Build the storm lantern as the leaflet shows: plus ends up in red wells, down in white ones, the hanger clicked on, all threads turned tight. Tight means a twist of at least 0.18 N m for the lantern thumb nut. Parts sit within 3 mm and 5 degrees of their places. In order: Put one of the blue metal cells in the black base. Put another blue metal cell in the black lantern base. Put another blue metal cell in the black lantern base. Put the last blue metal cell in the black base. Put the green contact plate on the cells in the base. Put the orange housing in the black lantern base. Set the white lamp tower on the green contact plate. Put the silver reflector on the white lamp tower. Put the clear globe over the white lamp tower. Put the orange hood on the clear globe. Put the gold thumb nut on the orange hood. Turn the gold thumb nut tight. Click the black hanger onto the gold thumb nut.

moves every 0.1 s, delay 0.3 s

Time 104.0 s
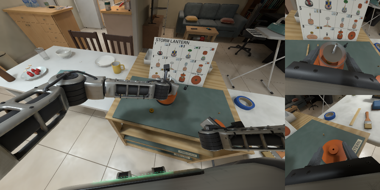C551 R599618299573553544552500415062e621553267 L540596353541553574588500452079e448552301 E494551

R505513503 L500498499
R503508502 L496496493
R501504501500500500460 L492494486
R500501500500500500460 L488492481
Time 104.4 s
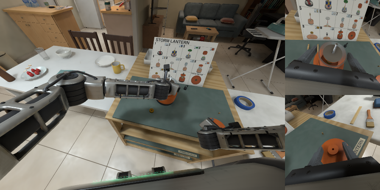C551 R602624301573553544552500414062e621555267 L540596353541553574588500452097e448552301 E494551

R499500500500500500460 L484492479
R500500500500500500490 L478493479
R500500500500500500490 L471496482499499501500
R500500500500500500490 L463499490
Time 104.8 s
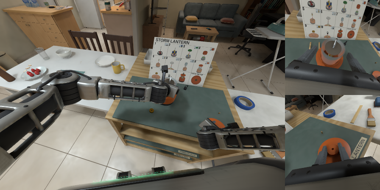C551 R602625301573553544552500415035e620555267 L535592345541553574588500452097e441551301 E494551

R500498500 L456500499
R499491501 L452500508499499500500
R498483504500499500500 L452500514498499500500
R493476512500495500500 L452501517
